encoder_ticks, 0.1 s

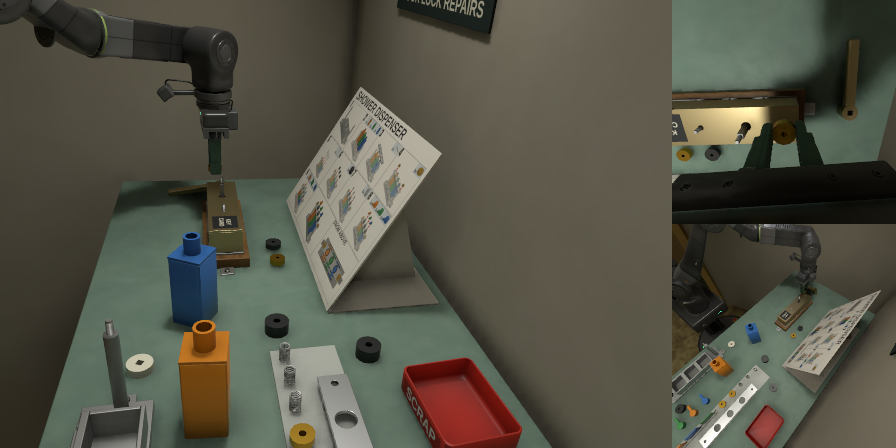R joints -43 52 47 0 81 -139, 584 401 113, -1 0 -100, -4 100 0, 25. Torso joints 409. Camera 551 -613 498, 25 86 -45, 97 -24 8
1558,2640,2583,2049,2972,462,25,409

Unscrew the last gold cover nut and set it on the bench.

1543,2616,2635,2050,2943,752,0,409
